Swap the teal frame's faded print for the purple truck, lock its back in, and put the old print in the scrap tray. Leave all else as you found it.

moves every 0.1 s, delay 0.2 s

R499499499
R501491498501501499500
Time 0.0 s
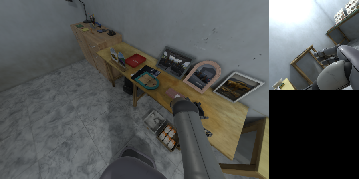C552 R600633289593488464463489408081t513490603i518589604m503590605r489590602e546586287 E525551

R504479495502502499500
R512469490505504499500
R520467482510506501500
R529475474516509504500
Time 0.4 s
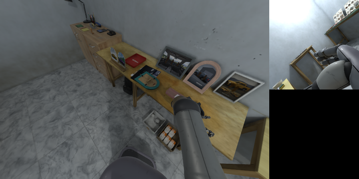C552 R602628287592488462461491408081t513490603i518589604m503590605r489590602e546580288 E525551

R534486467522511507500
R535498465526513508500
R532507465530513509500
R527514469532513509500
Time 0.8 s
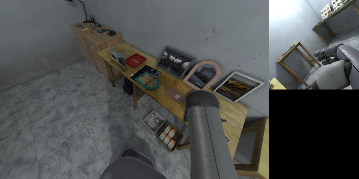C552 R613622277587504451450509414081t513490603i518589604m503590605r489590602e554565285 E525551

R521518473533513509500
R514521479534514509500
R508522485535514508500
R503522492535514508500
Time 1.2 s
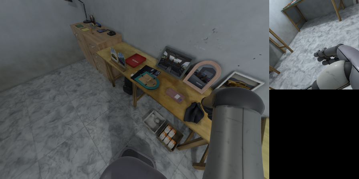C552 R621629267576534445435533431081t513490603i518589604m503590605r489590602e566554277 E525551

R499522498535514507500
R494520505535514507500
R491518511535514507500
R488514517535514507500
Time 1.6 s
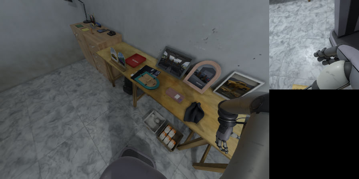C552 R621638266563562453422550462081t513490603i518589604m503590605r489590602e576545266 E525551

R485511522535515507500
R484506527534515507500
R483502530534515507500
R482497533533515507500
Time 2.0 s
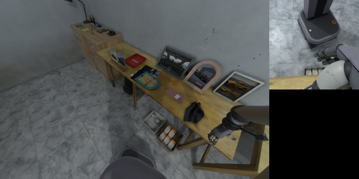C552 R616644274550582474414552498081t513490603i518589604m503590605r489590602e584540252 E525551

R481493535532516508500
R481488537532516508500
R481484538531516509500
R482479537531516509500
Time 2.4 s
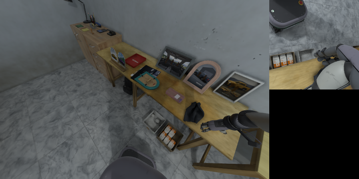C552 R610642286540592500413538533081t513490603i518589604m503590605r489590602e591538237 E525551

R482476536530517510500
R483476533528516510500
R484480529524515510500
R488487521518513509500
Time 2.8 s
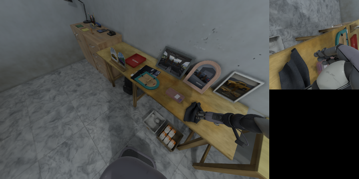C552 R603635300532591526420511559081t513490603i518589604m503590605r489590602e596543223 E525551

R491494513512510507500
R494499507506506504500
hold
R498500501501501501500
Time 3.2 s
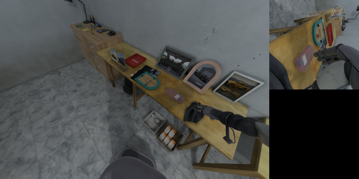C552 R600632306528588538428493569081t513490603i518589604m503590605r489590602e600550216 E525551

hold
hold
hold
hold
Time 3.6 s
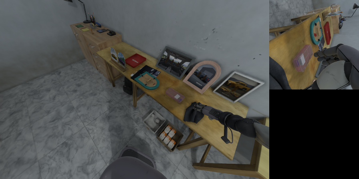C552 R600632307528588538429492570081t513490603i518589604m503590605r489590602e600550216 E525551

hold
R498499500
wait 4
B503504498
B507510495
R498500502 B512517492
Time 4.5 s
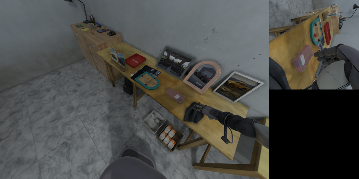C552 R599632307527588538429492570081t513490603i518589604m503590605r489590602e600550216 E525551

B517523489
B521530485
B525535482
B529540480
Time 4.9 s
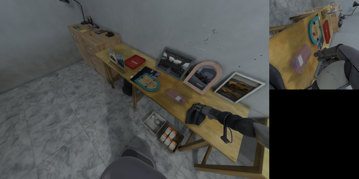C552 R599632307528588538429492570081t513490603i518589604m503590605r489590602e600550217 E525551

B533545478
B536549475
B539553474
B541555472
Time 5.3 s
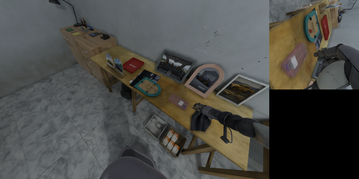C552 R599632307528588538429492570081t513490603i518589604m503590605r489590602e600550216 E525551

B542557471
B543558471
B544559471
B544559470
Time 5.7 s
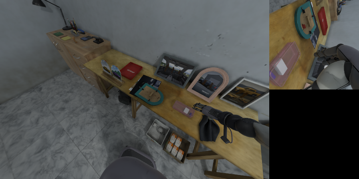C552 R599632307528588538429492570081t513490603i518589604m503590605r489590602e600550216 E525551

B543558471
B541556472
B539553473
B537550475
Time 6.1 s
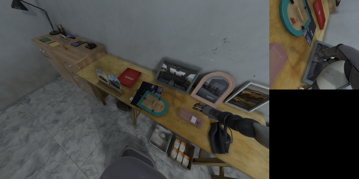C552 R600632306528588538429492570081t513490603i518589604m503590605r489590602e600550216 E525551

B534546477
B531542479
B527537481
B523532484
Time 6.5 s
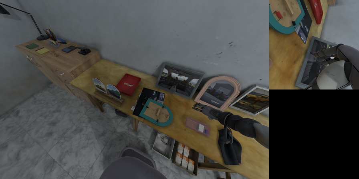C552 R600632306528588538429492570081t513490603i518589604m503590605r489590602e601550215 E525551

B518525488
B513519491
B509512494
B504506497
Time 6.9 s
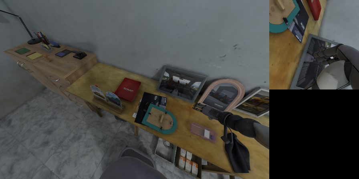C552 R600632306528588538429492570081t513490603i518589604m503590605r489590602e601550215 E525551

hold
hold
hold
hold
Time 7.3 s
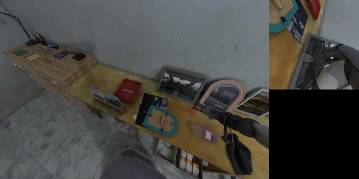C552 R600632307528588538429492570081t513490603i518589604m503590605r489590602e600550216 E525551

hold
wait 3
Rr500496501
Ri501500500m501500500r500476499
Ri502500500r501450481
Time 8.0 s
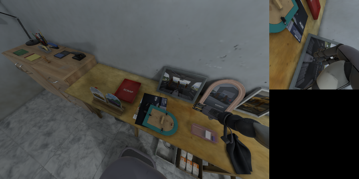C552 R599632307528588538429492570081t513490603i518589604m503590605r489590602e600550216 E525551

Rm502500500r502451459
Rr502472456
hold
Rr500499492
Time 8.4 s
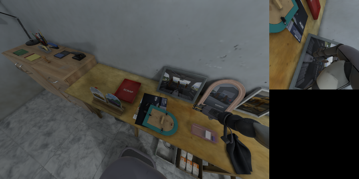C552 R599632307528588538429492570081t513490603i520589604m505590605r491535574e600550216 E525551

Rr500500497
R493499499498499501500t500506501i500491501m500493500
R478500497495496503500t500512501i500485501m500488500
R460500495490493505500t500513501i500487500m500488500
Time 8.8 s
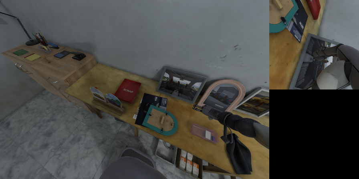C552 R599632307528588538429492570081t513490603i520588604m505589605r491533556e600550216 E525551

R444502492486490506500t500512500i500489500m500488500
R434504490484488507500t500512500i500488500m500488500
R429507488483487508500t500513500i500488500m500488500
R428511486483487509500t500512500i500488500m500488500
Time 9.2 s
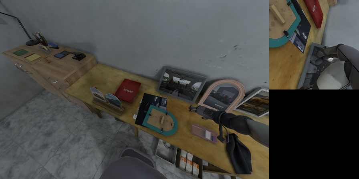C552 R585633304519594529423496564055t513505605i520571605m505574605r491534555e596542224 E525551

R428516483484488508500t500511500i500488500m500488500
R431522480486489508500t500510500i500495500m500488500
R439528478488491506500t500508500i500495500m500494500
R450531479491493505500t500504500m500496500
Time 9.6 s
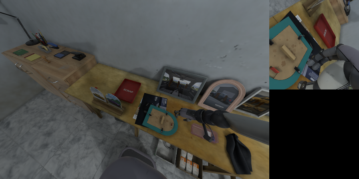C552 R560637299507599512415500552026t513519605i520556606m505559606r491534555e591539237 E525551

R464530483493495504500t500502499m500498499
R476524488t501512496i499493498m500493497r500500499
R488514494t500501500i500499500m500499500r501500500
Ri500501500m500501501
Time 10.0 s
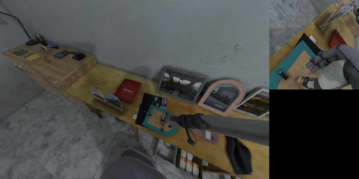C552 R544648291501600501411500545015t513525604i520553606m505553605r491534555e591545247 E525551

R498501499500499500500i501503501r500500501
R499499500
Rm500501500
hold
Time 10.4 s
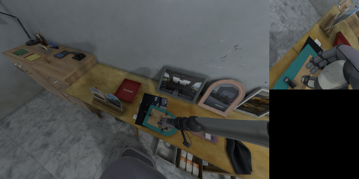C552 R542650290500600500410500544013t513526604i520552605m505552605r492534555e591547248 E525551

R500503501
R502510502
R503518503
R505524505
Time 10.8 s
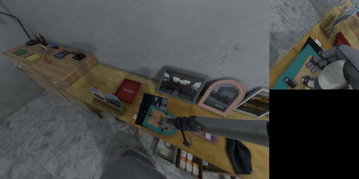C552 R542651291500600500410500544014t513526604i520553606m505553605r491534556e592548249 E525551

R505526505
R504522504
R503517503
R501512502
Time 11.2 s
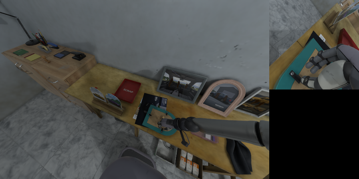C552 R544660292500600500410500544014t513526604i520553606m505553605r491534556e594556251 E525551

R500509501
hold
hold
hold
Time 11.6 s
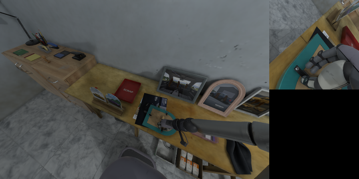C552 R545664293500600500410500544014t513526604i520553606m505553605r491534556e594559252 E525551

Rt500503500i500496500m500498500
Rt500505500i500494500m500495500
Rt500505500i500494500
Rt500505500i500493500m500495500
Rt500505500i500494499m500495500
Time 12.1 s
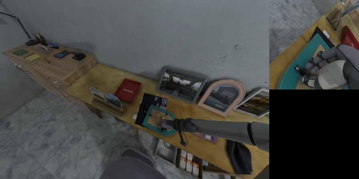C552 R545664293500600500410500544008t513529605i520548606m505550605r491534556e594559252 E525551

Rt500500499m500495500
Rt500503499i499496499m500499499
Rt501511496i498494498m499497498r500500498
Rt502519493i497490496m499495496
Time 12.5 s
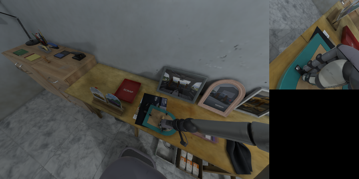C552 R545664293500600500410500544001t513531605i521544606m506544606r491534556e594559252 E525551

Rt502521491i497489495m499493496r500500497
Ri496489495
R498501499t502519492r500500498
R498502499i495488495r500500498
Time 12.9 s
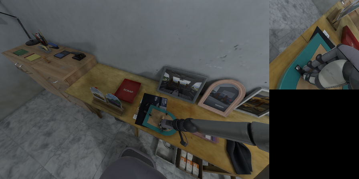C552 R545664293500600500410500544000t513533604i522543606m504543603r491534553e594559252 E525551

R498504499t501514495i498490496m501498499r500500498
R498506500t501515494r500500498
R498506500499494500500t502517493i499489495m500497499r500500498
R497505499499486500500t502519492i497489495m500496498r500501498
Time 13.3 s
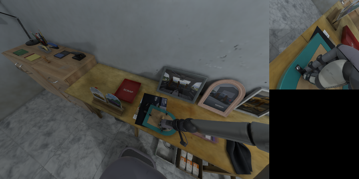C552 R545664293500600501410500544000t513533604i519543606m505542603r492534551e594560253 E525551

R497505499499479500500r500501498e490501516
R496505499500476500500i496488495
R496504499500475500500t501517493r500501499
R496504499500475500500
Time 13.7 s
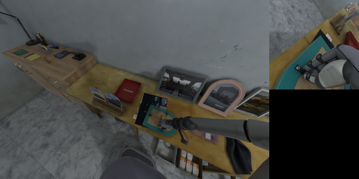C552 R544664293500600500404500529000t513534604i520544606m505542603r491535548e592560257 E525551

R497504498500475499500
R497504498500475499500
R498504498500475499500
R498504498499475500500
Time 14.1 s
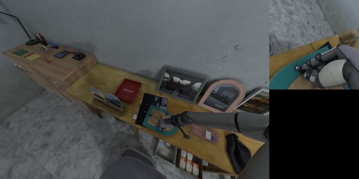C552 R543664293500600500400500501000t513535604i524543606m505541603r491535548e588560262 E525551

R498504497500475500500i492487494m499498499r500501499
R498504497500475500500
R499504497500475500500
R499504498500475499500
